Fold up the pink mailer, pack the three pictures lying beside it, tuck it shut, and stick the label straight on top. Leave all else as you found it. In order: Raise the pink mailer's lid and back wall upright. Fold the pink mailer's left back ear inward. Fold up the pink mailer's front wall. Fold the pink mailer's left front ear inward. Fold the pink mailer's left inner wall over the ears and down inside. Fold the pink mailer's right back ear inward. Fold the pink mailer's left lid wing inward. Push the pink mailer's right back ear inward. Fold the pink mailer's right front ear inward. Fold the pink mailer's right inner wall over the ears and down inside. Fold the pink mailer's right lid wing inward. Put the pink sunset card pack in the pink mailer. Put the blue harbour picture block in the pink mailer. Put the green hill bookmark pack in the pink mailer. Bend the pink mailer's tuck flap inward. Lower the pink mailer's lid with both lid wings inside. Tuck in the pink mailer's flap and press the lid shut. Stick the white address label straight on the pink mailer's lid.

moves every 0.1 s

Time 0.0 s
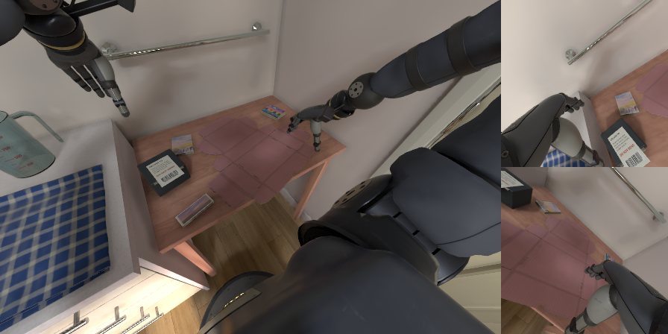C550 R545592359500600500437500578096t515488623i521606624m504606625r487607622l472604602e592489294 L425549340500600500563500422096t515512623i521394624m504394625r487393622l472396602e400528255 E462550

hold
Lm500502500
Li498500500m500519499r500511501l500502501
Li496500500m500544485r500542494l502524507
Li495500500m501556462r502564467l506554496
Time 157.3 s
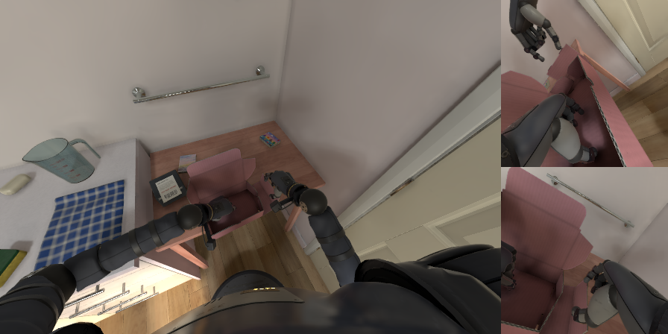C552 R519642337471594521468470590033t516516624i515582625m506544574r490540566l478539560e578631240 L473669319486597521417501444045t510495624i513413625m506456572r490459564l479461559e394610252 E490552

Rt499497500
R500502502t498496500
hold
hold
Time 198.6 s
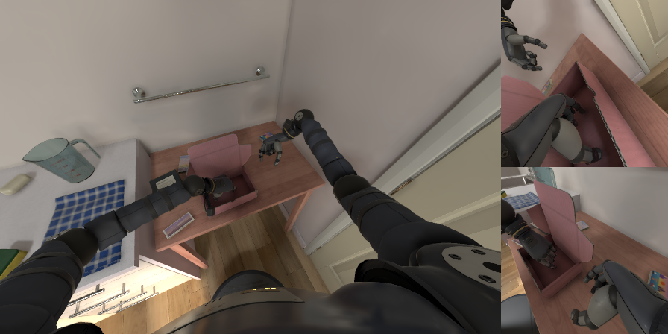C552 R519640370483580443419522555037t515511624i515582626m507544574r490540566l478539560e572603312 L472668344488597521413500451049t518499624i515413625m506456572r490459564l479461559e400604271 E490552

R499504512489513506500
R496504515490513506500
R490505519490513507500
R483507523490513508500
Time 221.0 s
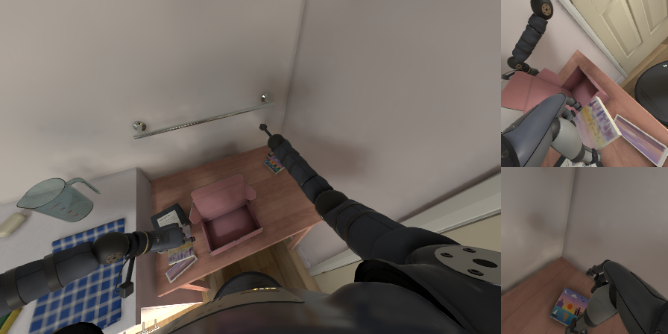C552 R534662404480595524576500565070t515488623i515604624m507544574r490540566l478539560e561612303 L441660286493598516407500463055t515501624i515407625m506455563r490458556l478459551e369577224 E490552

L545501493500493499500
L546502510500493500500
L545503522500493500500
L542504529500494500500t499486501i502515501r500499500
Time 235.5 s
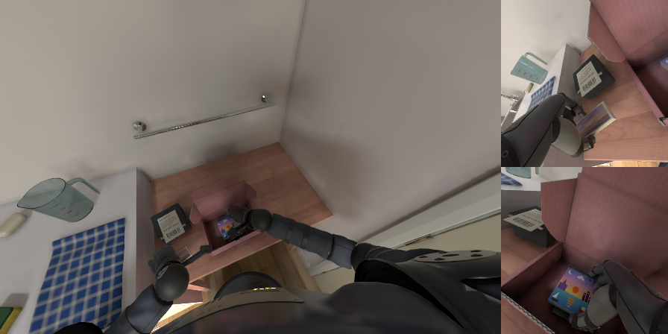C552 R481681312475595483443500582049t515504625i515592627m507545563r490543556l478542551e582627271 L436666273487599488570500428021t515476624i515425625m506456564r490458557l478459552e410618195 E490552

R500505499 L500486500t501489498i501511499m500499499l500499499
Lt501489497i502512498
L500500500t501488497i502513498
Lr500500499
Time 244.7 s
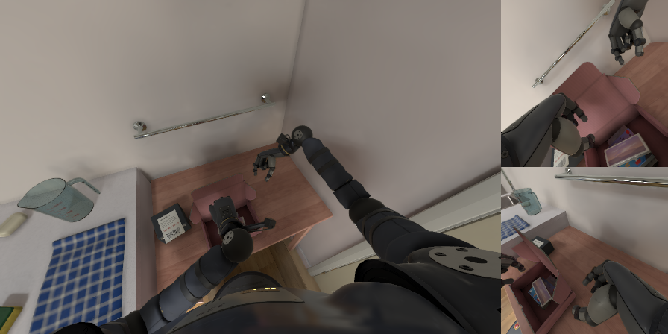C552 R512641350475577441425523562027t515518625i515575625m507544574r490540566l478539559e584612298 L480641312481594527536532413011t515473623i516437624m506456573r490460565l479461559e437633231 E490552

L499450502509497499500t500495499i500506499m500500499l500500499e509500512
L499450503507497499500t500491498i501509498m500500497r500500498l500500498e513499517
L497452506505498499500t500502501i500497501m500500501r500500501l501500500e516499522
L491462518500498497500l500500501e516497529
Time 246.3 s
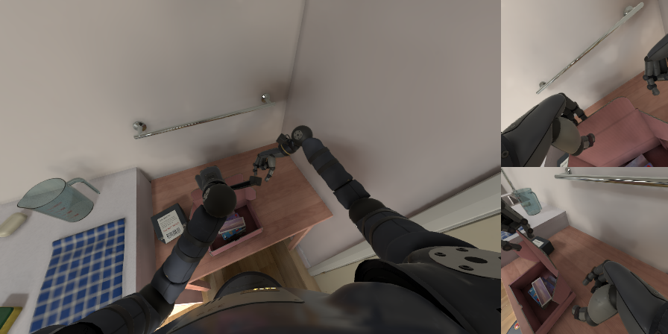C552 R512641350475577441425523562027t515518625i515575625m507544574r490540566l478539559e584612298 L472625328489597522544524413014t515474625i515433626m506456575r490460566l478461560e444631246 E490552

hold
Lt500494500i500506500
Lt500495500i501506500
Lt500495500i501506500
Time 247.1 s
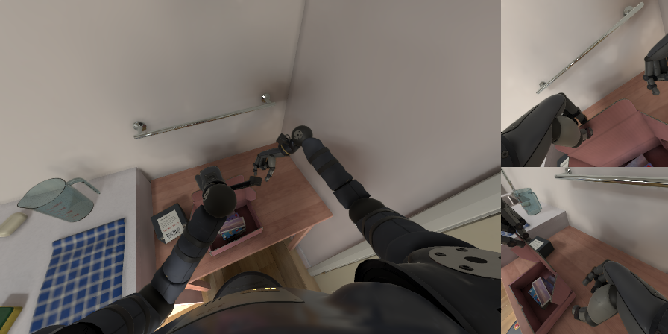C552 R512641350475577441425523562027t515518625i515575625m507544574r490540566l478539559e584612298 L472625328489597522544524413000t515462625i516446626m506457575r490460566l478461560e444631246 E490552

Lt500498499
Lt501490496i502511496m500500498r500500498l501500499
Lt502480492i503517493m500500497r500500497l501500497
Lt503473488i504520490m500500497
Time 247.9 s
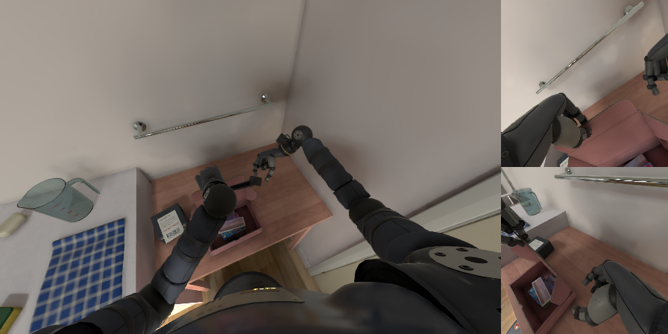C552 R512641350475577441425523562027t515518625i515575625m507544574r490540566l478539559e584612297 L472625327489597522544524413000t515460624i517448625m506456569r490460561l479461555e444631246 E490552

Lm500500497r500499497l500500498
hold
Lt503477490m500500497r500499497l500499498
L499498500
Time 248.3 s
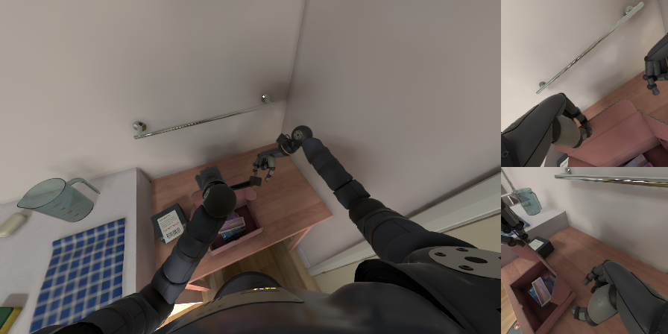C552 R512641350475577441425523562027t515518625i515575625m507544574r490540566l478539559e584612297 L472625327489597522544524413000t515460624i517448625m506456566r490459558l479460553e444631246 E490552

hold
Lm500499498r500499499l500499499
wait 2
L502500497504500502500r499499499l500499499
L503500494509500504500
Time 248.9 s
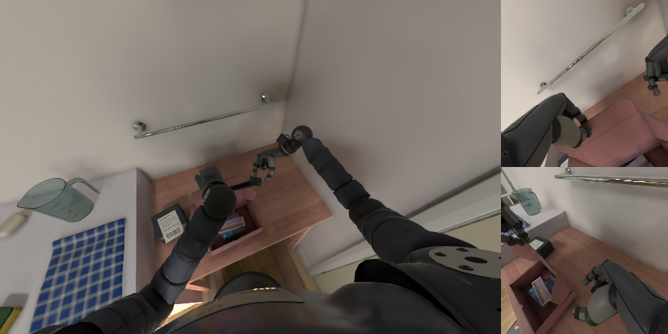C552 R512641350475577441425523562027t515518625i515575625m507544574r490540566l478539559e584612297 L472625327488596524544527414000t515460624i517448625m506455563r490458557l478459551e444631245 E490552

L504501491512500506500
L504502490514500507500
L505502490515500507500e484501484
L505503490516500507500e484500486
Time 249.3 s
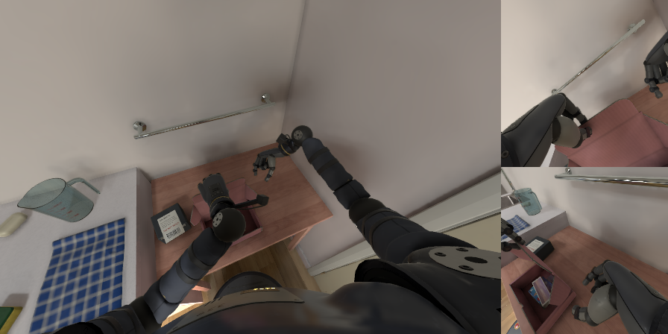C552 R512641350475577441425523562027t515518625i515575625m507544574r490540566l478539559e584612298 L473625324478588543540548422000t515460624i517448625m506455563r490458556l478458551e438632238 E490552

L505505490516500507500e485500486
L504506490515500507500
L504505491515500508500
L505505491516500508500
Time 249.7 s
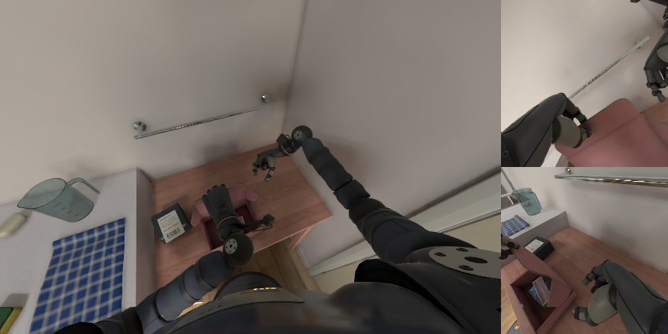C552 R512641350475577441425523562027t515518625i515575625m507544574r490540566l478539559e584612298 L475627321469572561533569436000t515460624i516448626m506455563r490458556l478458551e433632232 E490552

L504506491516500507500
L504506492515500507500
L503508493515500508500
L503509493516500508500
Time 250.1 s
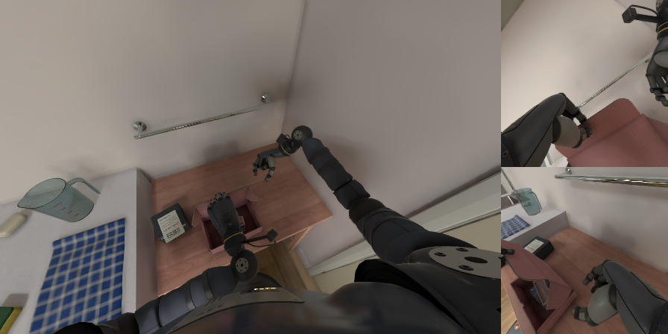C552 R512641350475577441425523562027t515518625i515575625m507544574r490540566l478539559e584612298 L477628317461552576524585454000t515460624i516447626m506455563r490458556l478458551e431632230 E490552

L502511494516500508500t504478491r500499500
L502512495516500508500
L501514496515500508500e500500510
L501516498515500508500
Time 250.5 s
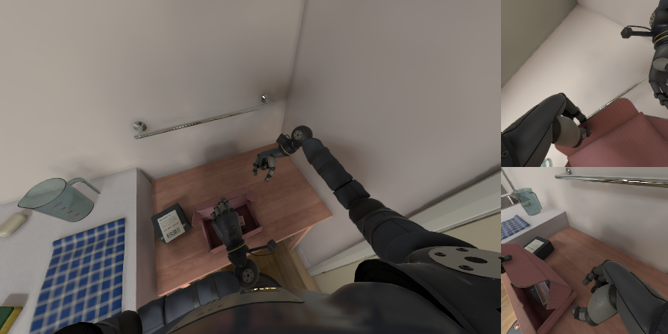C552 R512641350475577441425523562027t515518625i515575625m507544574r490540566l478539559e584612298 L478632315457527586513596476000t515459624i516446626m506455563r490457556l478458551e430632232 E490552

L500519500515499507500
L499522502514499507500
L498522505511500506500t504482492i505524489
L497519506507500504500
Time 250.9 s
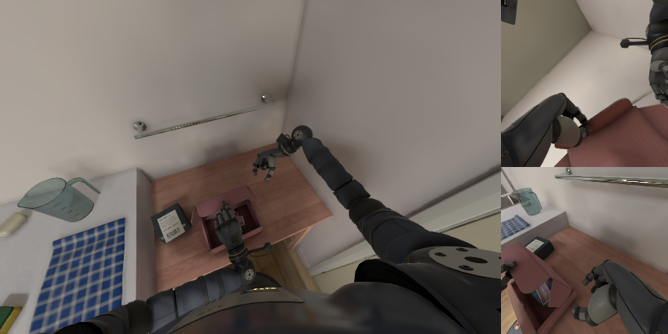C552 R512641350475577442425523562027t515518625i515575625m507544574r490540566l478539559e584612298 L479639315456503590502600498000t515458623i516446626m506455563r490457556l478458551e434632237 E490552

L497509505500499500500
L499498502493499497500
L500491500488499495500
L500488500486499494500
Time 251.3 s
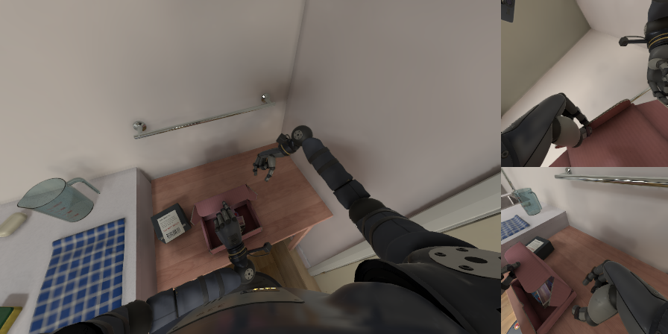C552 R512641350475577441425523562027t515518625i515575625m507544574r490540566l478539559e584612298 L478639315455509589505600492000t515459624i516447626m506455563r490457556l478458551e433632235 E490552

L499488501485500493500
L499488503485500493500
L498488504485499493500
L498489503486499494500
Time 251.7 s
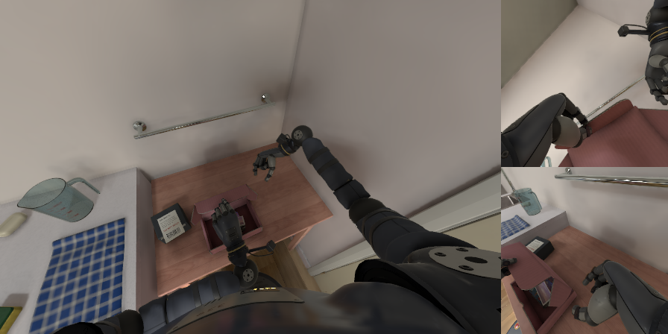C552 R512641350475577441425523562027t515518625i515575625m507544574r490540566l478539559e584612298 L478634315458533584515594471000t515459624i516447626m506455563r490457556l478458551e430632231 E490552

L498490503488500495500
L498492502491500496500t503479491
L499496501495500497500
hold
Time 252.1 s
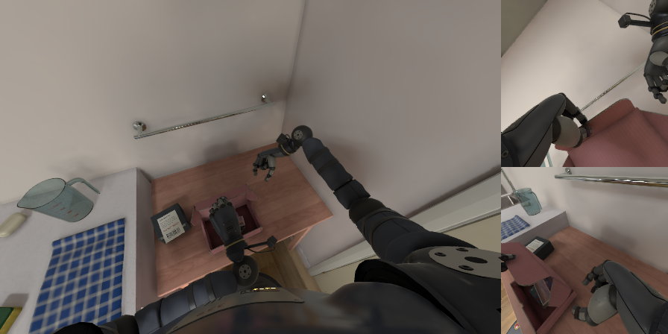C552 R512641350475577441425523562027t515518625i515575625m507544574r490540566l478539559e584612298 L478631316460547579521588458000t515459624i516448626m506455563r490457556l478458551e430632229 E490552

hold
Lt502484494i503517493
Lt501495498i501506498
Lt500501500i500499500
Lt499502500i498498500
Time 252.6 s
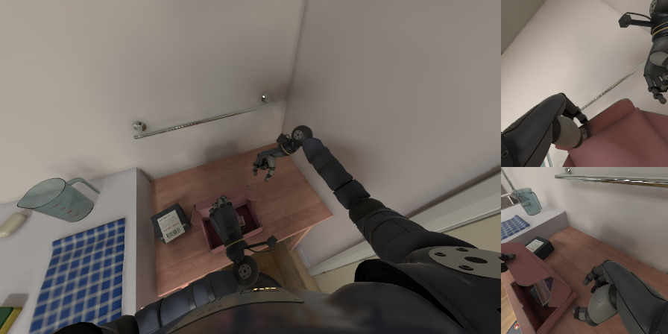C552 R512641350475577441425523562027t515518625i515575625m507544574r490540566l478539559e584612298 L478631316460547579521588458000t516461624i517446626m506455563r490457556l478458551e430632229 E490552

Lt500503500i499497500
Lt500504500i499496500
Lt500512500i498487499m500500502r500502503l500502504
Lt500519500i499479498m500501507r500502506l500501503
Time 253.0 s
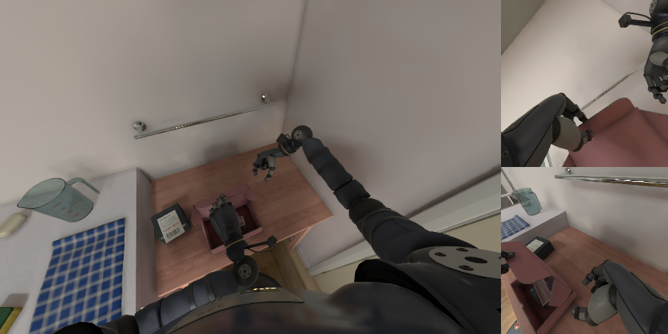C552 R512641350475577441425523562027t515518625i515575625m507544574r490540566l478539559e584612298 L478631316460547579521588458002t515466624i516441626m506455564r490458557l478459551e430632229 E490552

Lt500526500i499475499m500501505r500501504l501502506
Lt500522500i500479500m500502505r500500503
Lm500500505r500500502l500500503
Lm500500505l500500502
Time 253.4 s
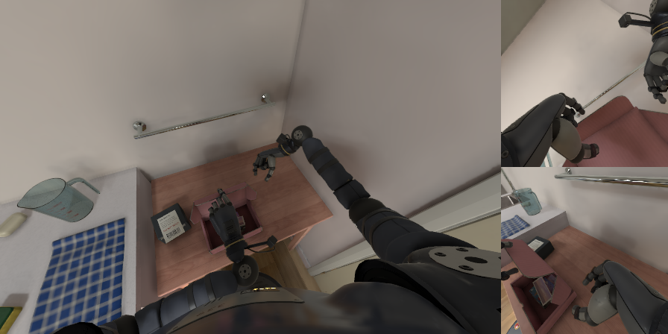C552 R512641350475577441425523562027t515518625i515575625m507544574r490540566l478539559e584612298 L478631316460547579521588458042t515492624i515414625m506457572r490459562l478460557e430632229 E490552

Lr500500502l500500502
Lr500500502l501501502
Lr500500502
Lr500500502
hold
Lr500501501
L501499499
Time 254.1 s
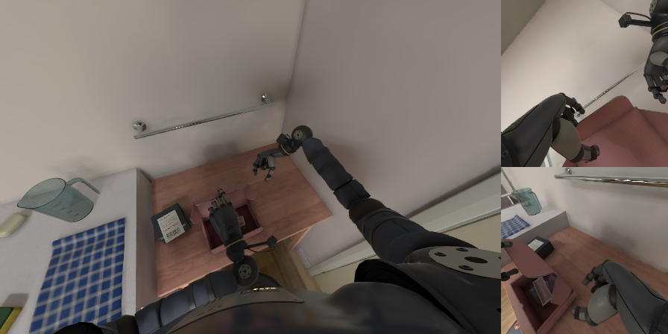C552 R512641350475577441425523562027t515518625i515575625m507544574r490540566l478539559e584612298 L478631316460547579521588458044t515494624i515413625m506457574r490460566l479461559e430632229 E490552

L502495495499500500500
L504491489498500499500
L505487482496501498500
L502484477495503498500e494498488
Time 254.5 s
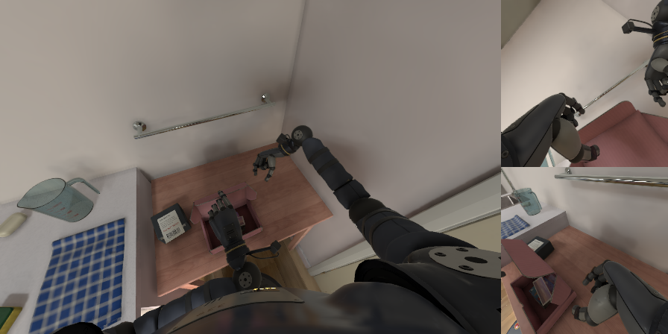C552 R512641350475577441425523562027t515518625i515575625m507544574r490540566l478539559e584612297 L480627310463551577523586454044t515494624i515413625m506457574r490460566l479461559e431632226 E490552

L485487474496507499500e468491484
R498500499 L465491474496511499500e442481479
R489502498500501500500 L454494474496513499500e428469478
R481504495 L452495474497513499500e425457480
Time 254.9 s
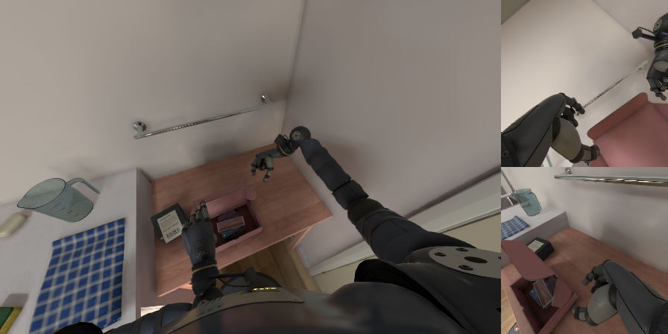C552 R509641349474577441426523563027t515518625i515575625m507544574r490540566l478539559e583612297 L465623298477557579515582445044t515494624i515413625m506457574r490460566l479461559e409624217 E490552

R479507493 L453496475497513499500e426444483
R483509493 L456498479497514499500
R491506496 L463501492496515499500
R498503499 L471505505496516500500
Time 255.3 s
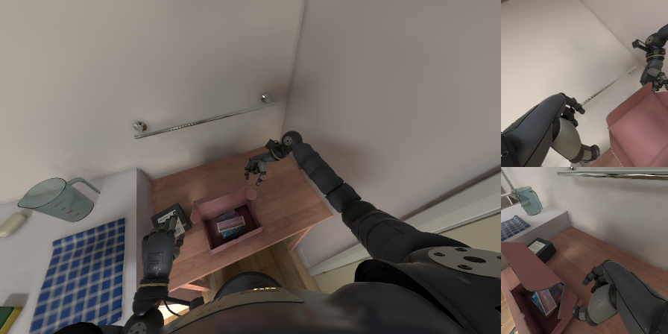C552 R503644347474577442426523563027t515518625i515575625m507544574r490540566l478539559e580614297 L448623292496561579504579439044t515494624i515413625m506457574r490460566l479461559e380596212 E490552

L478508515496517500500
L483511521495517499500
L486511524495517499500
L488511525495517499500
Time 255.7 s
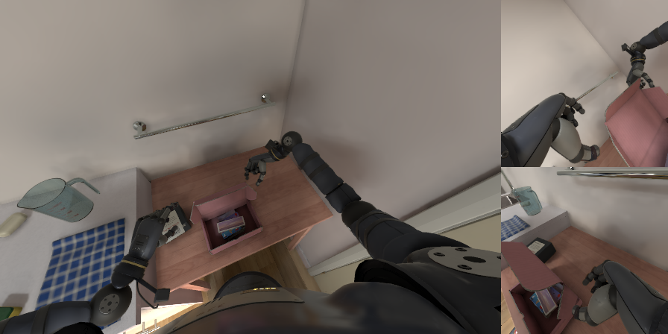C552 R503644347474577442426523563027t515518625i515575625m507544574r490540566l478539559e579614296 L442628300517567572488574434044t515494624i515413625m506457574r490460566l479461559e370577214 E490552

L489512526495517499500
L491513526496516499500
L501514524497510499500
L512514519498505499500
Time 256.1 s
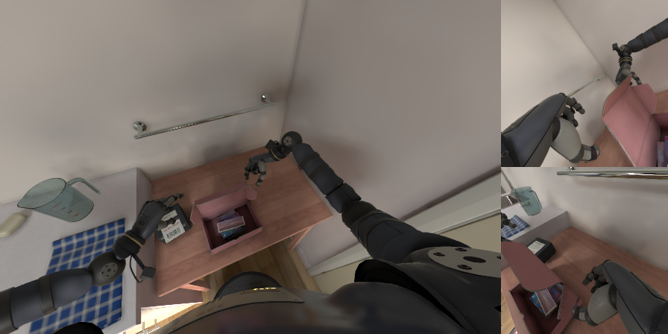C552 R503644347474577442426523563027t515518625i515575625m507544574r490540566l478539559e580614296 L441634311532570564476571434044t515494624i515413625m506457574r490460566l479461559e369575218 E490552

L511508510
L504502503
hold
hold
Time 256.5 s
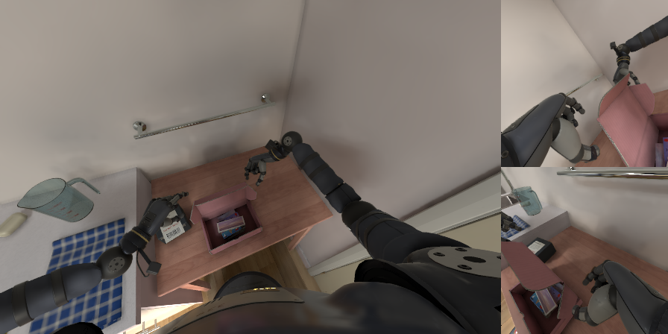C552 R503644347474577442426523563027t515518625i515575625m507544574r490540566l478539559e579614297 L442636313532570563476571434044t515494624i515413625m506457574r490460566l479461559e370579220 E490552

R497502496 L506502499499500501500
R494504491 L514505500
R492505487 L519505499499501501500
R492504486 L520504498498502501500
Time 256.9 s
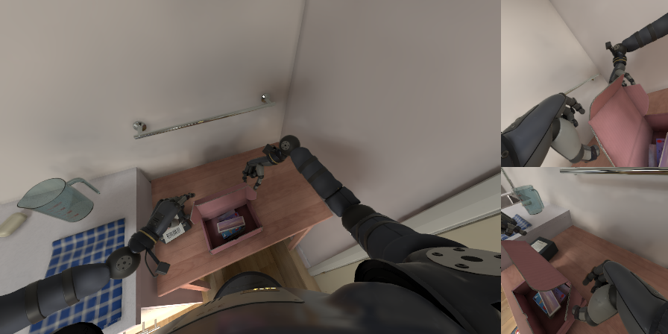C552 R500646342474577442426523563027t515518625i515575625m507544574r490540566l478539559e579616294 L449637313532572562474569433044t515494624i515413625m506457574r490460566l479461559e371583221 E490552

R492502486500501500500 L520503498498502502500
R491501487 L519501499499502502500
R492501490499501500500 L516501500500503503500
R494501493t501501500 L512501500500504503500
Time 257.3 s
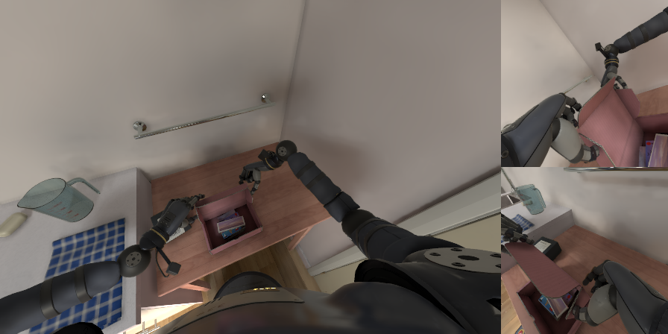C552 R497647338474577441427524564027t514518625i515575625m507544574r490540566l478539559e579618292 L456638313532574559468567433044t514494624i515413625m506457574r490460566l479461559e373588224 E490552

R496501496 L507500500
hold
R500500499t502501499 L501500500
Lm500500501
hold
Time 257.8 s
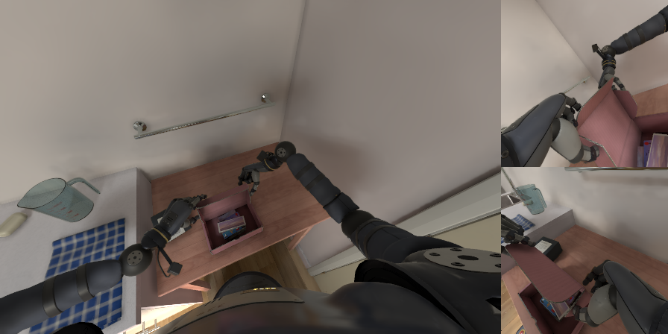C552 R496647337474577441427524564027t514518624i515575625m507544574r490540566l478539559e579618291 L457638313532574559467567434045t514494624i515413625m506457574r490460566l479461559e374589224 E490552

R501500498502500500500 L502501498500502501500e499498503
R503501493506500501500t503501500 L505503494502505503500t502499501m500499501e499498502
R505502489510501502500t503501501 L508505490504508503500
R507503486514501503500t503501501 L510508485506511503500t502498500
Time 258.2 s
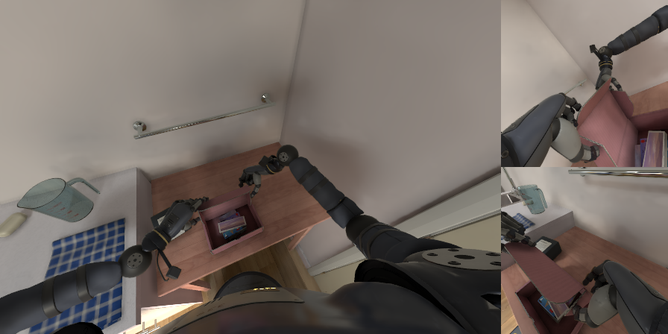C552 R498647334472581448427517566026t515518624i515575625m507544574r490540566l478539559e583620287 L459639310534573559460568438045t515494625i515413625m506456574r490460566l479461559e374588224 E490552

R507503486514500504500 L509509485507511503500
R505503488512500503500 L507508487506508502500
R502503493508500502500 L505506491504505500500
R501502497 L502504496
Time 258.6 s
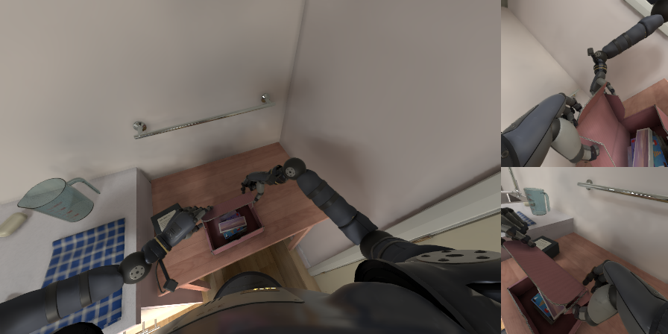C552 R500649330468587464426501567026t515519624i515575625m507544574r490540566l478539559e589621278 L462642305539569561451572450044t515493624i515413625m506456574r490460566l479461559e373589224 E490552

L501502499500501500500m499500501
hold
Rt501500500 Lt501500500
R501501498502500501500 L502502498501501500500
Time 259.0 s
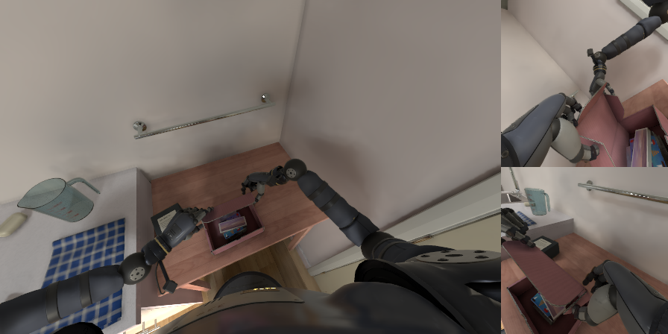C552 R500649330468588464426501567026t516518624i515575625m507544574r490540566l478539559e590621277 L462642304539569561451572451043t515493624i515413625m505456574r490460566l479461559e374588224 E490552

R505503494505500503500 L506504495502503500500m500501501
R508505489509500505500 L508507491504506500500
R509508486512500506500 L508512486507510501500t502500500
R509511485513501508500 L507515484508512502500m501500501
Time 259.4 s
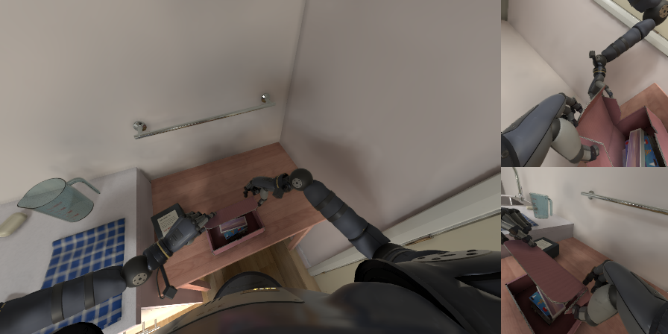C552 R503651327462589475426487566026t516519624i515575625m507544574r490540566l478539559e595622268 L465645300544565561446574460043t515493624i515413625m505457575r490460566l479461559e374589226 E490552

R508514484513501509500t501500500 L505517485507513502500t503500500
R508515485512500510500e513498465 L505519486506514503500t503500501
R508516486512499512500 L504519487506514504500t503501501e502500519
R507515489510499511500t500499500 L503517489505513504500m500500499e502498521
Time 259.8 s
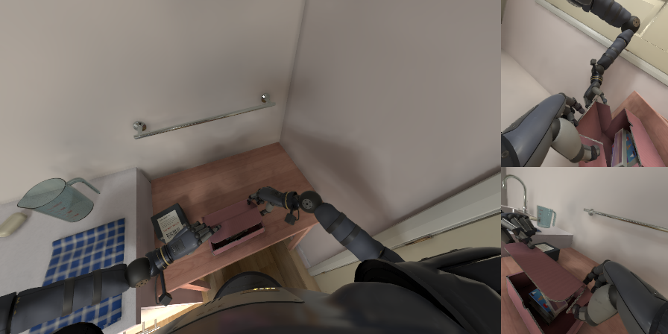C552 R505656321450586489429467563026t515519624i515575625m507544574r490540566l478539559e602620254 L468652295552562559437574478044t516494624i515412625m506457575r490460566l479461559e374590232 E490552

R506513493508499509500 L502514492503511504500e502498520
R504509496506499506500 L502510495502507503500t499497500i500504500e501498515
Lt498493500i500509500m500500498r500500498l500499499
Ri500499500 L500501500m500500497l500499498
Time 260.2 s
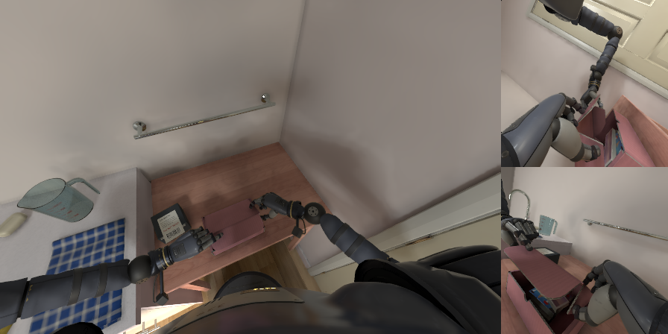C552 R507661319440580498434452557026t515518624i515576625m507544574r490540566l478539559e603620249 L469657291557562554431572490044t516494625i515414625m506457574r490460565l479461559e375589238 E490552

Lt500493500m500500497r500500497
R499501500 Li501507500m500500497l500500498
Lt501494500i501508500m500500497r500499497l500500498
Lm500500497l501499498
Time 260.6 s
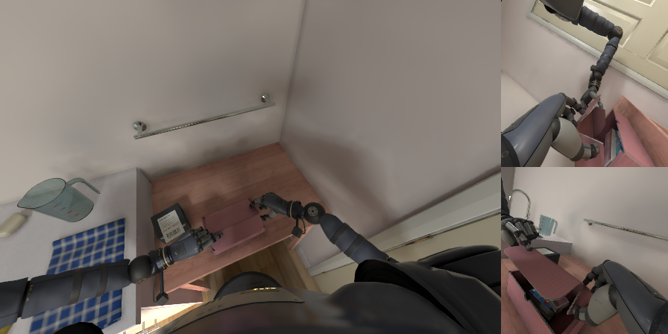C552 R507661319440580497434452557027t515518624i515576625m507544574r490540566l478539559e603620249 L469657291557562554431572490040t516491625i515415625m506457570r490460562l478460557e375589238 E490552

Rt501500501 Lm500500497r500500497l501499498
Lt500497500i500506500r500499498l501499498
Lt500499500i500504500m500499499
Rt501500500 Li500503500r500499500
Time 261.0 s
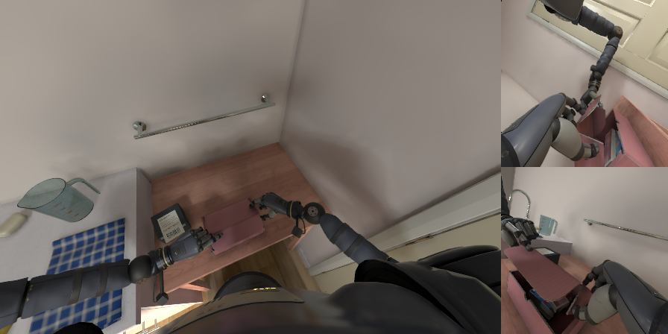C552 R507661319440580497434452557027t515518625i515575625m507544574r490540566l478539559e603620249 L469657291557562554431572490039t516491625i515416625m506456567r490459559l479459554e375589238 E490552

R500500500 Lt501500500i500502500m500500501r500500501l500500501
R502500500500503500500 Lt500499500i500501500
R503501499500505500500 Lt500500501i500499500m500501500r500501500l500501500
R503501499t501500499 Lt500502500i500498500r500500499l500500499
